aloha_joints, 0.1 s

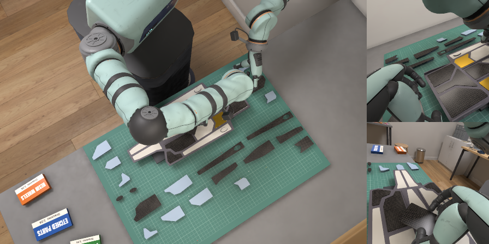R joints 126 51 -102 108 -114 144 9, 441 -198 72, 19 -47 -86, -93 -36 -1, 21, tips 14 16 91, 14 62 92, 5 37 55. L joints 87 62 -57 128 86 -68 98, 478 14 70, -22 -45 -86, -93 37 4, 30, tips 13 -10 91, 13 -69 92, 5 -36 62. Torso joints 104. Base. Camera 584 -419 1016, -17 21 -96, 78 62 0
[1.526, 1.083, -1.003, 2.234, 1.497, -1.179, 1.706, 0.38, 0.013, -0.010, 0.091, 0.013, -0.069, 0.092, 0.005, -0.036, 0.062, 2.195, 0.887, -1.788, 1.886, -1.990, 2.505, 0.160, 0.26, 0.014, 0.016, 0.091, 0.014, 0.062, 0.092, 0.005, 0.037, 0.055, 0.104, 0.000, 0.000, 0.000]

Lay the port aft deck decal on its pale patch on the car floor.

[1.473, 1.145, -0.972, 2.175, 1.539, -1.099, 1.526, 0.38, 0.013, -0.009, 0.091, 0.013, -0.069, 0.091, 0.005, -0.036, 0.062, 2.021, 0.898, -1.589, 1.810, -1.814, 2.493, 0.555, 0.08, 0.014, 0.019, 0.090, 0.015, 0.058, 0.090, 0.005, 0.037, 0.056, 0.105, 0.000, 0.000, 0.001]
